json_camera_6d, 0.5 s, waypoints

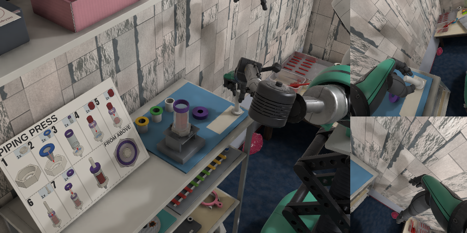R 277 -419 1591, 1 76 65, -81 -38 45, 96, tips 15 -12 123, 21 106 124, 4 106 125, -13 107 122, -28 104 102. L 228 -75 1553, 1 75 66, 18 65 -74, 25, tips 15 -26 124, 24 -66 125, 6 -66 125, -10 -41 66, -22 -39 59. Camera 1051, -1 -76 -66
{"right": {"position": [0.277, -0.419, 1.591], "rotation": [-0.589, 0.532, -0.608, -0.808, -0.381, 0.449], "gripper": 0.096, "thumb": [0.015, -0.012, 0.123], "index": [0.021, 0.106, 0.124], "middle": [0.004, 0.106, 0.125], "ring": [-0.013, 0.107, 0.122], "little": [-0.028, 0.104, 0.102]}, "left": {"position": [0.228, -0.075, 1.553], "rotation": [0.984, -0.122, 0.129, 0.177, 0.646, -0.742], "gripper": 0.025, "thumb": [0.015, -0.026, 0.124], "index": [0.024, -0.066, 0.125], "middle": [0.006, -0.066, 0.125], "ring": [-0.010, -0.041, 0.066], "little": [-0.022, -0.039, 0.059]}}

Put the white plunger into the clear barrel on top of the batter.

{"right": {"position": [0.277, -0.419, 1.590], "rotation": [-0.589, 0.532, -0.608, -0.808, -0.381, 0.449], "gripper": 0.096, "thumb": [0.015, -0.012, 0.123], "index": [0.021, 0.106, 0.124], "middle": [0.004, 0.106, 0.125], "ring": [-0.013, 0.107, 0.122], "little": [-0.028, 0.104, 0.102]}, "left": {"position": [0.228, -0.072, 1.555], "rotation": [0.984, -0.121, 0.130, 0.177, 0.648, -0.741], "gripper": 0.009, "thumb": [0.015, -0.034, 0.124], "index": [0.024, -0.056, 0.126], "middle": [0.006, -0.056, 0.125], "ring": [-0.010, -0.041, 0.066], "little": [-0.021, -0.040, 0.059]}}
